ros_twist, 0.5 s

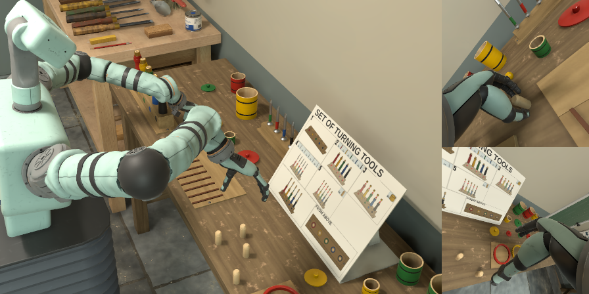R 463 -323 265, 0 0 -100, 78 -63 0, 81, tips 13 -10 103, 18 89 104, 3 90 105. L 583 311 30, 0 0 -100, -99 -12 0, 32, tips 12 -17 105, 20 -61 105, 5 -62 105. Base. Camera -12 -1264 1146, 33 74 -58, 91 -40 0

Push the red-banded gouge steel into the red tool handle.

right_twist: {linear: {x: 0.000, y: 0.000, z: 0.000}, angular: {x: 0.00, y: 0.00, z: 0.00}}
right_gripper: {position: 0.081}
right_thumb: {thumb_x: 0.000, thumb_y: 0.000, thumb_z: 0.000}
right_index: {index_x: 0.000, index_y: 0.000, index_z: 0.000}
right_middle: {middle_x: 0.000, middle_y: 0.000, middle_z: 0.000}
left_twist: {linear: {x: 0.022, y: -0.018, z: 0.154}, angular: {x: 0.00, y: 0.00, z: 0.05}}
left_gripper: {position: 0.022}
left_thumb: {thumb_x: 0.000, thumb_y: -0.007, thumb_z: 0.000}
left_index: {index_x: 0.000, index_y: 0.008, index_z: 0.000}
left_middle: {middle_x: 0.000, middle_y: 0.007, middle_z: -0.002}
cmd_vel: {linear: {x: 0.000, y: 0.000}, angular: {z: 0.000}}
